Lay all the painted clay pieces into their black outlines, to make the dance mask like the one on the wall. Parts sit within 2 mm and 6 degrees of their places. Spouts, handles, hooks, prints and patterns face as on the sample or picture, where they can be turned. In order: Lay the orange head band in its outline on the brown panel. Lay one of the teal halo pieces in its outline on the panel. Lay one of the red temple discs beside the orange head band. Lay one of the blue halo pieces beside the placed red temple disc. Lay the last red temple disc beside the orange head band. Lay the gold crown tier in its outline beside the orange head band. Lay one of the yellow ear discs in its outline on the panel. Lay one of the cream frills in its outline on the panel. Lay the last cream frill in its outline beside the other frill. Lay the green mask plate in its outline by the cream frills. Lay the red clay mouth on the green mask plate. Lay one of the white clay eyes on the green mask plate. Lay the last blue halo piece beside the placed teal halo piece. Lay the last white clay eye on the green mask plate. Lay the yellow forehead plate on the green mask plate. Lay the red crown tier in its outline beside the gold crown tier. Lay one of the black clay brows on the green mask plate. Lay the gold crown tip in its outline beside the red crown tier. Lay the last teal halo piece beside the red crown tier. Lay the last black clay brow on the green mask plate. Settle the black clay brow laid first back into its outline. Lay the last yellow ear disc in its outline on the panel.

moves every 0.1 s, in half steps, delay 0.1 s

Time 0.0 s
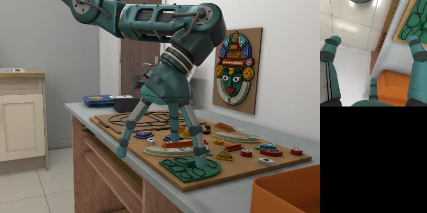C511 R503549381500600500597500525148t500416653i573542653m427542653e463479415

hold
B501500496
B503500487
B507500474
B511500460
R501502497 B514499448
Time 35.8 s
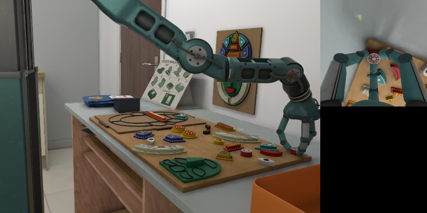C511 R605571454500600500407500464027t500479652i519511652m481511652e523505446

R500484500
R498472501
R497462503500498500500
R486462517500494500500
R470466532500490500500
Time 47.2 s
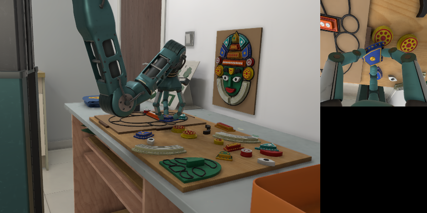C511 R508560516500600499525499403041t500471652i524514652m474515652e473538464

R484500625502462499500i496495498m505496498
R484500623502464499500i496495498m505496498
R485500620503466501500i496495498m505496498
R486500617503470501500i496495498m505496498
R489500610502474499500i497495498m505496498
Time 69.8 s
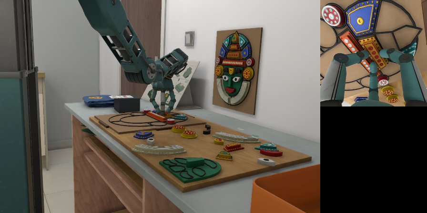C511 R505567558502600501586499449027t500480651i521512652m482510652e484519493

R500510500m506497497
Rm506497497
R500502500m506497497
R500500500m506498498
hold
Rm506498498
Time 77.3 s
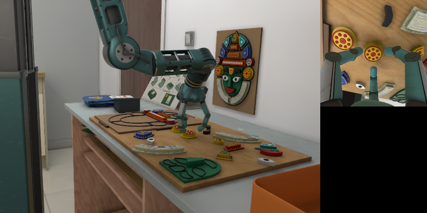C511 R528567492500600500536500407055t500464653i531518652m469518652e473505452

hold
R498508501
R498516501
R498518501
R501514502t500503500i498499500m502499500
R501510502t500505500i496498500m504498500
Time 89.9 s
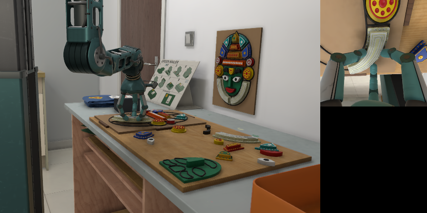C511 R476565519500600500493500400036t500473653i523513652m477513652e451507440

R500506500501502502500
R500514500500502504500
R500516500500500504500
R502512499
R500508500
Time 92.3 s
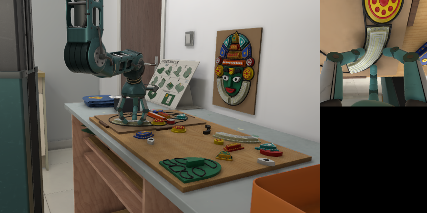C511 R476567519498600500492500400047t500468652i528516652m473515652e451507440

R506462498i500500501
R526460489500506500500
R558472477500512500500
R586486467499518498500
R606496458499522498500
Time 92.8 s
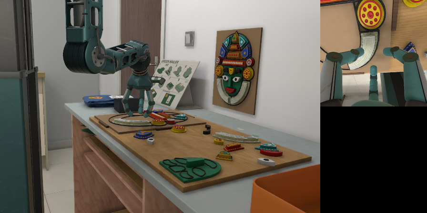C511 R487560515498600500485500401049t500467652i528516653m472516652e451507441

R617500453499522498500
R622500449499522498500
R623500451499520498500
R625500450497518499500
R626500450497516499500
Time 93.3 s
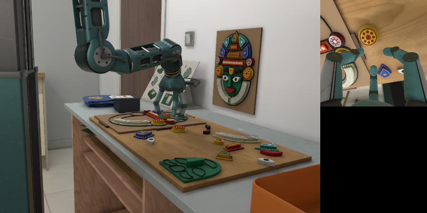C511 R515560503499600501468500405049t500467652i528516653m472516652e456507447

R626500450498514496500
R625500450499510498500
R624500448499508498500
R620502450
R610510457499502498500
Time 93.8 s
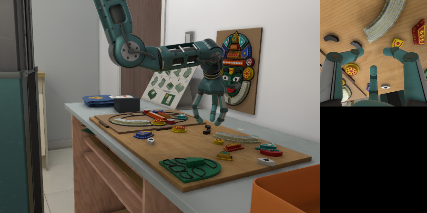C511 R551560489499600500458500409049t500467652i528516653m472516652e482502453

R590518465
R561526476
R531528486
R512524493
R504514498
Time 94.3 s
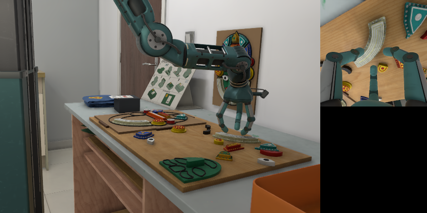C511 R566566483499600500458500409049t500467652i528516653m472516652e496495453

R500506500
hold
hold
R500508500
R500516500
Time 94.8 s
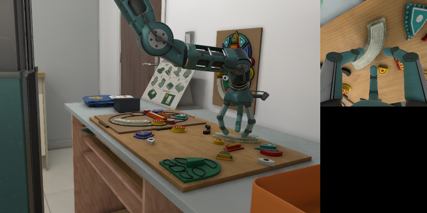C511 R566567483500600500458500409049t500467652i528516653m472516652e496495453

R500518500
R500516500t500502500i497498500m502499500
R501512502t500508500i495497500m504498500
R501506502t500510500
Rt500504500i495497500m504498500
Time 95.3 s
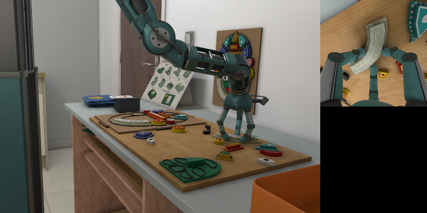C511 R566571483500600500458500409040t500473653i525514653m475515652e497494454

Rt500499500i498499500m501499500
Rt500503498i496498498m504497498
Rt500508498i492496497m508495497
Rt500509497i491495496m509494496
hold
Rt500508497
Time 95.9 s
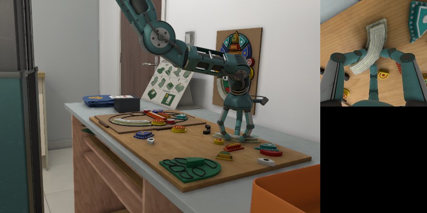C511 R566571483500600500458500409035t500474652i522513652m477513652e497494454

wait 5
Ri493495497m507494497
R500496500i493495497m507494497
R500488500i494495497m507494497
R500474500i494495497m507494497
R494462502500494500500i494495497m507494497
R480458513500476500500i494495498m507494497
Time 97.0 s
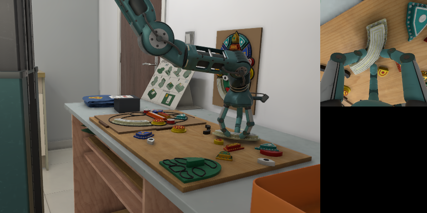C511 R566566483500600500459500409035t500474652i522513651m477513652e496495453

R458462525500454500500i494495498m507494497
R442472536500434500500i494495498m506494497
R431484543500422500500i494495497m506494497
R428490544502416495500i494495497m506493497
R428488544504414489500i494494497m506493497
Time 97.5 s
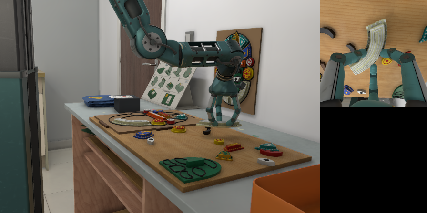C511 R551560492502600500517500402035t500474652i522513652m477513652e490498455

R430480539508418479500i494494498m506493498
R433472536511424469500i494494498m506493498
R434470533514428461500t500509497i495494498m506493498
R436468534514428457500i495494497m506493497
R436474534511428454500i495494497m506493497
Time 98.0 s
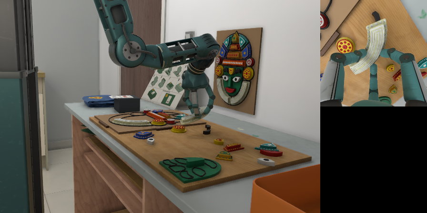C511 R534553503527595519576491436035t500474652i522513652m477513652e473505453

R435480537505426456500i495494497m506493497
R434490539498424460500i495494498m506493497
R433494542492422462500i495494498m506493497
R431500541487420464500i495494498m506492497
R431502541484420468500i495494498m506492497
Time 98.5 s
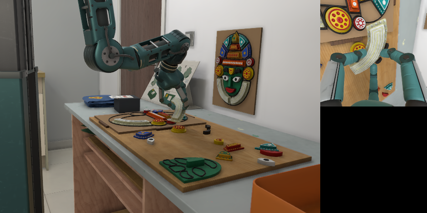C511 R517550514539583541591458499035t500474652i522513652m477513652e460507449

R431504543482422469500i495494498m506492497
R430508544480422469500i495494498m506492497
R430512544480420469500i495494497m506492497
R431514543480420469500i495494497m505492497
R431508543482422469500i495494497m505492497
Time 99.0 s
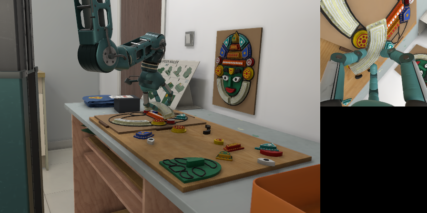C511 R500552524530581550558443558035t500474652i522513652m477513652e457507451

R431502541483422466500i496494498m505492497
R431494541483422466500i496494498m505492497
R430488544483422466500i496494498m505492497
R430488545484422468500i496494498m505492497
R430492545484420468500i496494498m505492497
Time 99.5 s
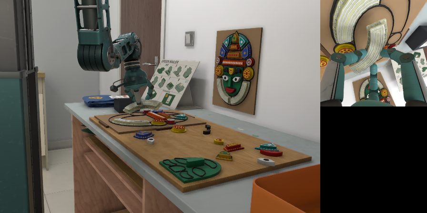C511 R479551537516583554478449583035t500474652i522513652m477513652e455507456

R430494545481420467500i496494498m505492497
R431496543478424470500i496494498m505492497
R442506538467434479500i496494498m505492497
R457520532456448489500i496494498m505492497
R470530526452462495500i496494498m505492497
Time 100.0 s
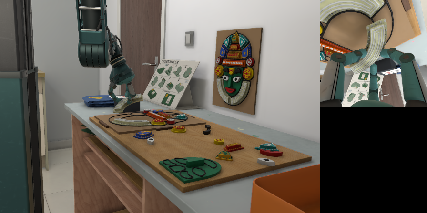C511 R463553547504593537423479560035t500474652i522513652m477513652e451503471

R478534518454474498500i496494498m505492497
R482532514459480500500i497494498m505492497
R483528512466480502500i497494498m505492497
R484524509477480501500i497494498m505492497
R484522509485480500500i497493498m505492497
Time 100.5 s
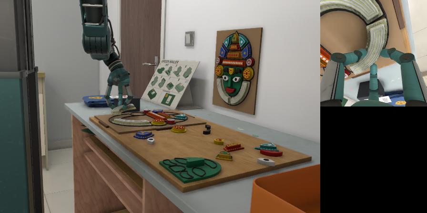C511 R458562550500600504411498546035t500474652i522513652m477513652e448493491

R488520507493484499500i497493498m505492497
R491514504497490499500i497493498m505492497
R496508502500496500500i497493498m505492497
Ri497493498m505492497
Ri497493498m505492497
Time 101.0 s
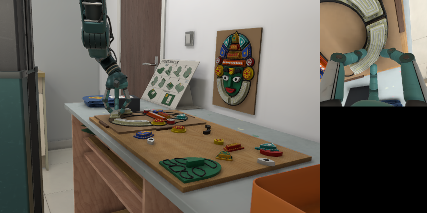C511 R456565551500600500408500538035t500474652i522513652m477513652e447491494

Ri497493498m505492497
Ri497493498m505492497
Ri497493498m505492497
R499504498i497493498m505492497
R498510496500498500500i497493498m505492497
R498514496i497493498m505492497
R499514498i497493498m505492497
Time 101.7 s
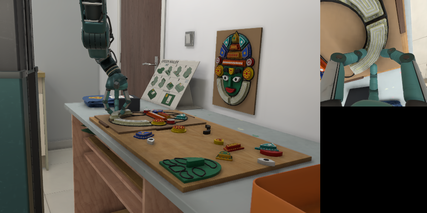C511 R456567550500600500407500538035t500474652i522513652m477513652e447491494

R500510500502500499500i497493498m505492497
R500506500i497493498m505492497
R500504500i497493498m505492497
Ri497493498m505492497
R500500500i497493498m505492497
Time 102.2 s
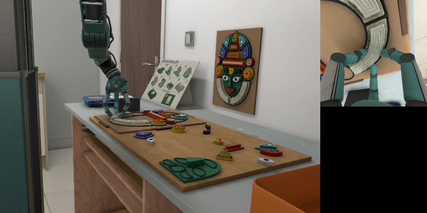C511 R456569550500600501407500538035t500474652i522513652m477513652e446491494

Ri497493498m505492497
Ri497493498m505492497
Ri497493498m505492497
Ri497493498m505492497
R499502498i497493498m505492497
Ri497493498m505492497
Ri497493498m505492497
Ri497493498m505492497
Ri497493498m505492497
Rt500507498i498495499m504494498
Rt500502499i499498499m501498499
Rt500499500i501500500m499500500
Rt500499500i501501500m499501500
Rt500498500i502501500m498501500
Rt500498500i503502500m498501500
Rt500498500m497502500
Ri503502501
Rt500499500i503502501m497502501
Ri503502501
R500498500t500498500i504503501m497502501
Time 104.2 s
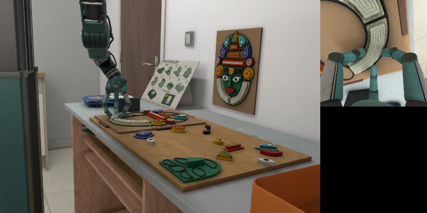C511 R455569550500600501407500538044t500469653i525515652m473515652e446491494

R500494500m497502500
R500488500m499501500
R500476500i501500500
R503466497t500503500i497499500m502499500
R512464488500494500500t500505500i492496500m507496500
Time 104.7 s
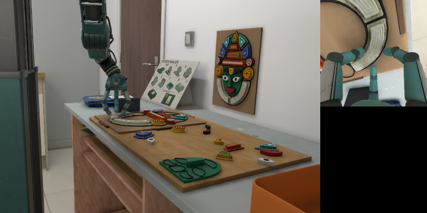C511 R456564550500600501407500537048t500468653i528516653m471517652e447492492

R528470475498488501500t500505500i491495500m509495500
R549482453498482501500t500505500i495497500m504498500
R567492434500480500500t500505500i496498500m505497500
R579500416500480500500t500503499i497498499m503498499
R584500407499482498500t500506498i492495497m508495497
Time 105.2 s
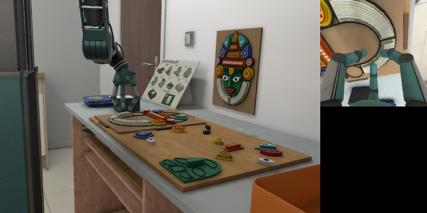C511 R467560539500600500403499525032t500476653i521512653m479512653e451500480

R585500404499488498500t500501500i499499500m501499500
R582500403499494498500t500504499i496498498m504498498
R581500400t500499501i503502501m498501501
R579500396500502500500m498501501
R575500396500508500500
